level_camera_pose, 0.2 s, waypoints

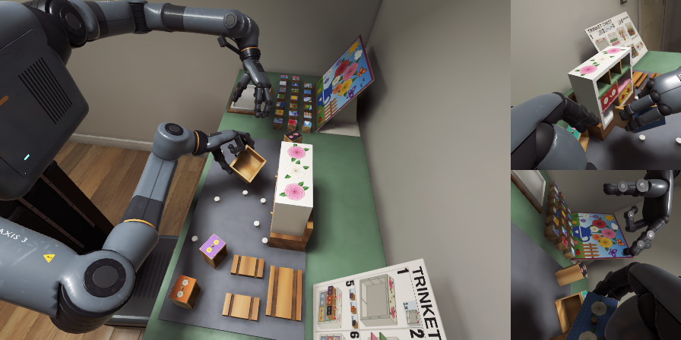R -41 558 509, 56 82 -10, 58 -30 76, 80, tips 16 -2 124, 28 95 125, 6 95 125, -13 42 56. L -15 479 661, -29 91 -31, -73 0 69, 96, tips 17 11 123, 29 -101 125, 6 -106 124, -13 -40 66. Base. Camera 719, 1 77 64, 100 -2 0
R490640377556582490558470576080t500500500i500500500m500500500r500500500 L496620415471591469427500569096t500500500i500500500m500500500r500500500 B500500500

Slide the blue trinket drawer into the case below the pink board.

R491644373567573486542477588065t501522501i499488501m500489500 Lt499500500i500497499m500501500r500501500
